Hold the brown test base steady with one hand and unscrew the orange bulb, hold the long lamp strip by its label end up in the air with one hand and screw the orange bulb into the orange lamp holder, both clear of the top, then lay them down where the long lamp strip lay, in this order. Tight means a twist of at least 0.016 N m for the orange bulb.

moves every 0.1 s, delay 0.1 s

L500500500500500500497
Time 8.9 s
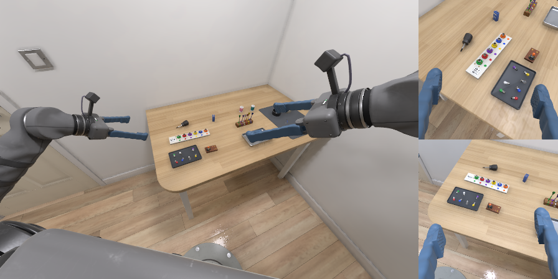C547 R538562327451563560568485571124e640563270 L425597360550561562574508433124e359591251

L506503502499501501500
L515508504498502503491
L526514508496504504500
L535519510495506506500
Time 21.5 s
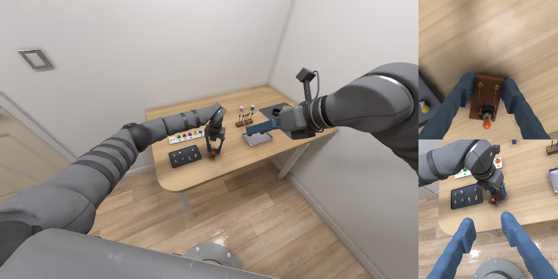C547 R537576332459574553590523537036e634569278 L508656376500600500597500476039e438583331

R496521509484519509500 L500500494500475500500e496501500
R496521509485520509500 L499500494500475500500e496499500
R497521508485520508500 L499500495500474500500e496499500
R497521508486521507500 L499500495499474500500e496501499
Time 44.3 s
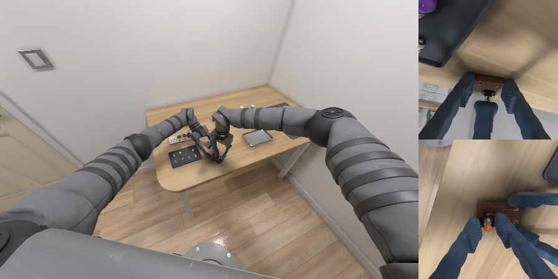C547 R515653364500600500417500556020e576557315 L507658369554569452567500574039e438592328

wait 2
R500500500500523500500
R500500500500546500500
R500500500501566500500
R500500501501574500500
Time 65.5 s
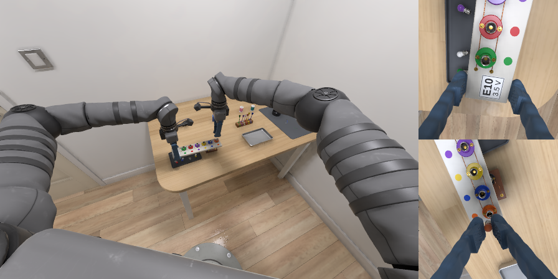C547 R511626379500600500484500599009e564545316 L459640359500600500532500405059e388558319

R500514502501500502500
R500512501
R500509501
R500506501
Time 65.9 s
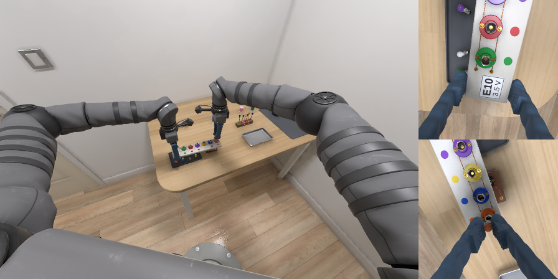C547 R511630379498600501484498599009e565548316 L459640359500600500532500405059e388558319

R500503500501500500500
hold
hold
hold
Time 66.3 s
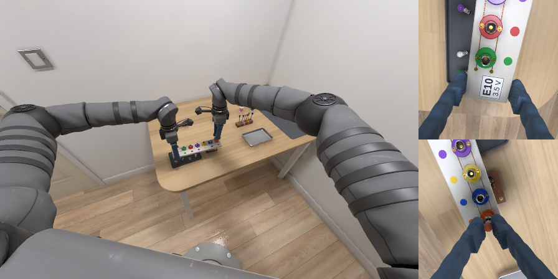C547 R511631379498600502484498599009e565549316 L459640359500600500532500405059e388558319

R500500500
hold
R500501500
R500502500
R500503500
R500504500
R500504500
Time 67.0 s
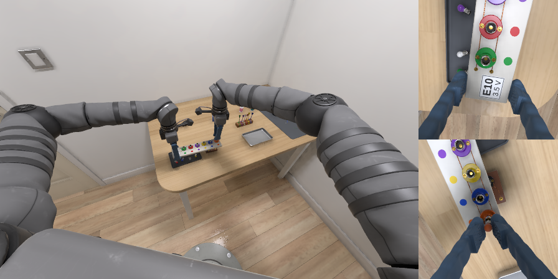C547 R511632379498600502484497599009e566549316 L459640359500600500532500405059e388558319

R500504500
R500504501
R500503501500503500500
R500502500499521500500
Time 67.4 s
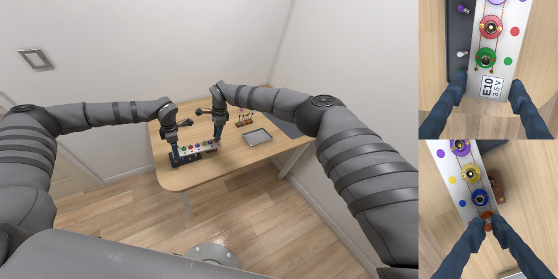C547 R511633379498600502484498599009e565550316 L459640359500600500532500405059e388558319

R500501500499542501500
R500501500499558501500
R500500500499566501500e503507500
R500500500499569501500
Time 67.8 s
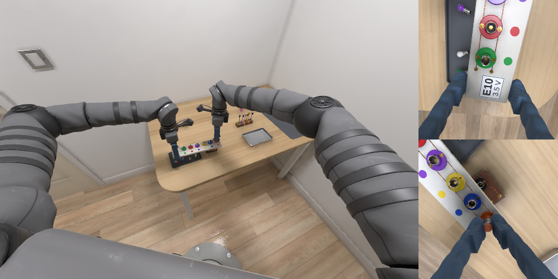C547 R511634379498600502526499597009e565551316 L459640359499600500532500405059e388558319

R500500500499571502500
R500500500499571502500
R500500500499571502500
R500501499498571502500
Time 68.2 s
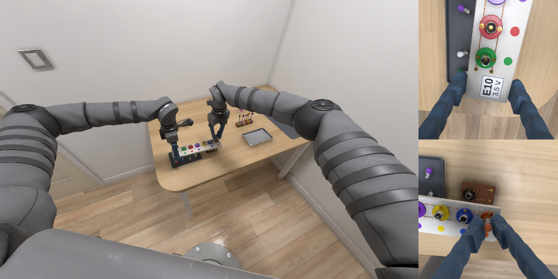C547 R511634379498600502585501553009e566553316 L459640359499600500532500405059e388558319

R500501500498571501500
R500501500498571501500
R500500500498571501500 L500499500501500498500
R500500500499571501500
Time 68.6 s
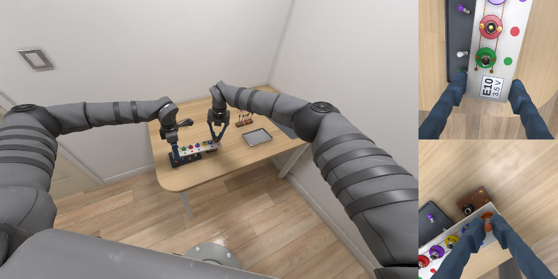C547 R511634379498600502598502479009e566554316 L459640359499600500532500405059e388558319

R500500500499571501500
R500500500499571501500 L500500500500500499500
R500501500499571502500
R500500500499571502500
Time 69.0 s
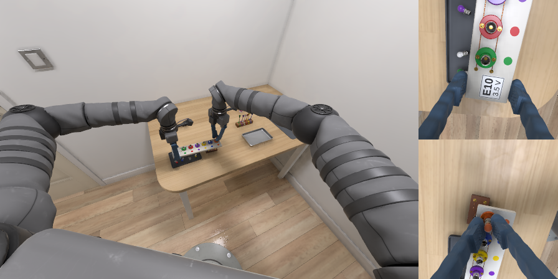C547 R511634379498600502556503417009e566556316 L459640359500600500532500405059e388558319

R500500500498571502500
R500500501498572501500
R500500500498572501500e499512499
R500500500498571501500
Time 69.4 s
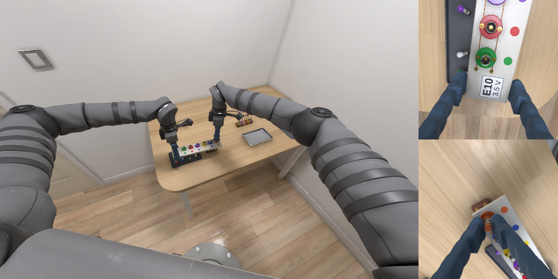C547 R511634379498600502483502401009e567558316 L459640359500600500532500405059e388558319

R500500500499567501500
R500500500499550501500
hold
hold
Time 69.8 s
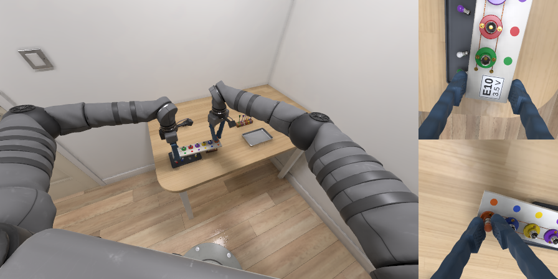C547 R511634379498600502426500433009e567562316 L459640359500600500532500405059e388558319

hold
L500499500500500500500
hold
R500500500500501500510
hold
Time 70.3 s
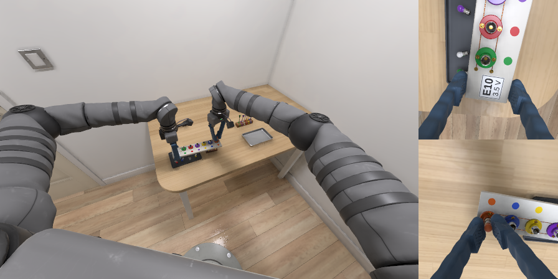C547 R511634379498600502422500438009e566562315 L459640359500600500532500405059e388558319

hold
hold
hold
hold
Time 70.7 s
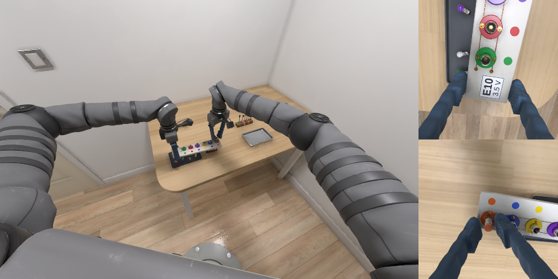C547 R511634379498600502421500438019e566562315 L459640359500600500532500405059e388558319

R500500500500496500500
R500500500501478500500
R500500500501458500500
R500500500501442499500
R501500500501434499500
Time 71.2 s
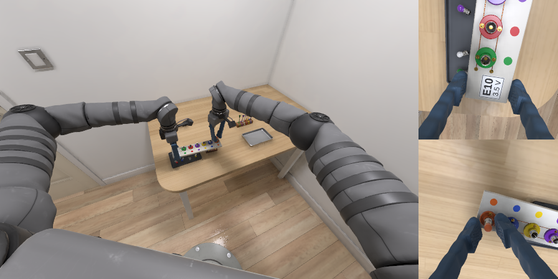C547 R511634379498600502433500425019e567562316 L459640359500600500532500405059e388558319

R500500500501431498500
R500500500502429499500
R500500500502429499500
R500500500502429499500
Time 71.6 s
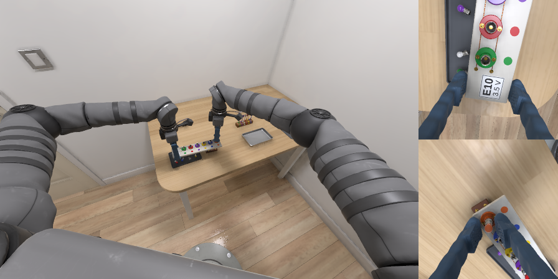C547 R511634379498600502499502400019e566559316 L459640359500600500532500405059e388558319

R500500499501429499500
R500500500501429498500 L500500500
R500500500502429498500
R500500500502429499500
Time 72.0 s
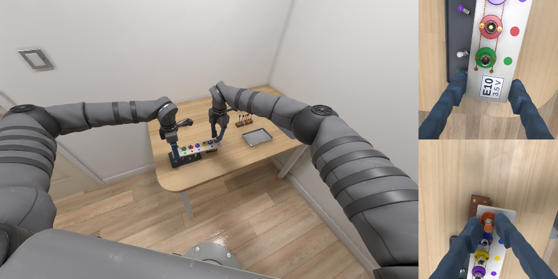C547 R511634379498600502569503427019e566556316 L459640359500600500532500405059e388558319

R500500499501429499500
R500500500501429499500
R500500500501429499500
R500500500502429499500
